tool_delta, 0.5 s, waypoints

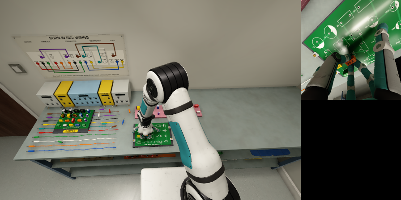R -31 875 432, 0 100 0, 4 0 -100, 11, tips 0 -13 146, 97 -31 142, 8 11 146, -8 11 146, -90 -29 145. Base. Camera 921, 0 75 66, 100 0 0

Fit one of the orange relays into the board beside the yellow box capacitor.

R500499511500500500489t500512493i504499498m496490495r503490495l500500500 B500500500
